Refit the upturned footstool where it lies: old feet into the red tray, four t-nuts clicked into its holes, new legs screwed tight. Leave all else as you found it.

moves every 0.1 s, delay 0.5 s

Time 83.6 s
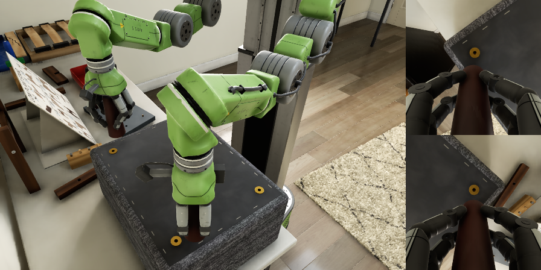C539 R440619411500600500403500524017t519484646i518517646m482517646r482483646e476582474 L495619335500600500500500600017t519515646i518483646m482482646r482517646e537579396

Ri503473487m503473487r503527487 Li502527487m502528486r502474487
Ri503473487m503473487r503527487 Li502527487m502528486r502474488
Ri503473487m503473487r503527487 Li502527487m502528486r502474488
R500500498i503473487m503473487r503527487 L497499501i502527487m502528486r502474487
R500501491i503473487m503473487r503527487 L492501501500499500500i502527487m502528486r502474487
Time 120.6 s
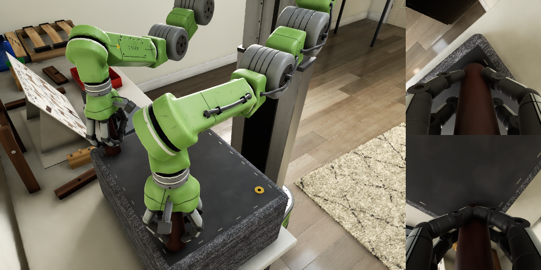C539 R440629401500600500458500409000t519494642i518505643m482524647r482479647e474590466 L487629335500600501400500509021t523518645i518481646m482490645r482514644e533577395

Rt500510495
R493499504500502501500
Lt495482492r500480491
hold
hold
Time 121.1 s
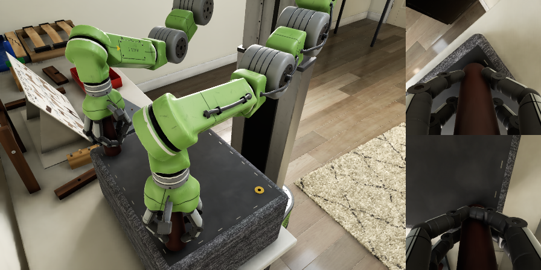C539 R440629401501600500427500432000t519491643i518501641m482526647r482481646e474592466 L487629335500600501400500509021t523518645i518481646m482490645r482514644e533577395

R499500501500500500500 L499500501500500500500
Ri500491493
Rt500509495
R498500502i500492493
Rt500508496
Rt500503498i500499497m500471490r500524490
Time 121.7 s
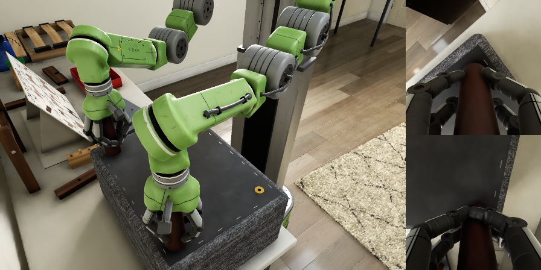C539 R440629401500600500427500432000t519491643i518501641m482525647r482481646e474592466 L487629335500600501400500508021t523518645i518481646m482489645r482514644e533577395

Rt500496501i500508502m500481495r500514495
Rt500491503i500516505m500490498r500506499
Ri500516505
Rt499500500i500509503m500482495r500514496
Rt500512496i500496498m500471490r500525490
Rt500517493i500486493m500464485r500532485
Lr500481491
